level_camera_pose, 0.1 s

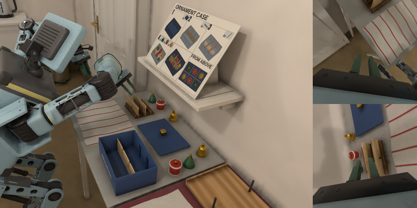R -87 674 1223, 65 76 -9, -72 56 -41, 22. L -367 656 1381, 38 91 -17, -37 -3 -93, 22. Base. Camera 1587, 3 52 85, 100 -7 0
R478668556565576491428556459022 L408664595538591483463497407022 B500500500

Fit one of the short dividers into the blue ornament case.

R479673553557581487423547457022
